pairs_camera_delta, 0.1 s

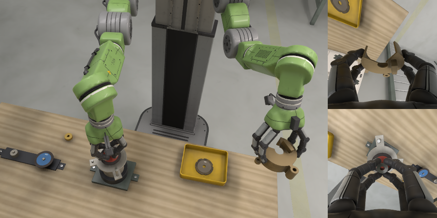R -158 119 806, -3 62 78, -95 24 -23, 4, tips 19 -9 147, 18 10 146, -18 7 146, -18 -9 146. L 312 118 768, 3 87 50, 98 -13 15, 80, tips 18 49 146, 18 -47 147, -18 -47 146, -18 49 147. Base. Camera 859, 3 -62 -78

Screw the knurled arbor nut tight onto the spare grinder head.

R: position x=+0 y=+1 z=+2 grip=-4 thumb thumb_x=+0 thumb_y=+3 thumb_z=-2 index index_x=+0 index_y=-4 index_z=-1 middle middle_x=+0 middle_y=-4 middle_z=-1 ring ring_x=+0 ring_y=+3 ring_z=-1 | L: position x=+0 y=-1 z=+0 rotation rx=-0.1 ry=+0.0 rz=+0.0 grip=-15 thumb thumb_x=-1 thumb_y=-31 thumb_z=-5 index index_x=+5 index_y=+50 index_z=-14 middle middle_x=+5 middle_y=+50 middle_z=-14 ring ring_x=+5 ring_y=-53 ring_z=-15 | base forward=+0 left=+0 turn_left=+0.0
